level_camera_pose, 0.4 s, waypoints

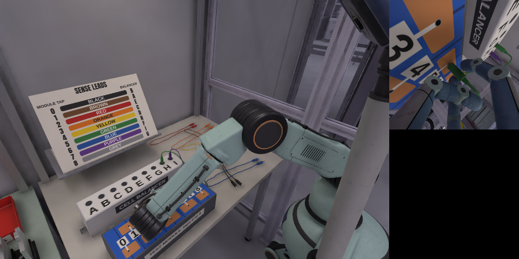R -84 631 513, 7 63 78, 2 -78 63, 29, tips 0 29 102, 17 9 146, -17 10 146. Base. Camera 742, 2 54 84, 100 -3 0
R479658378507563578502422563029t500500500i500500500m500500500 B500500500

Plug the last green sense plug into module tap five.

R479655378507563578502422563029
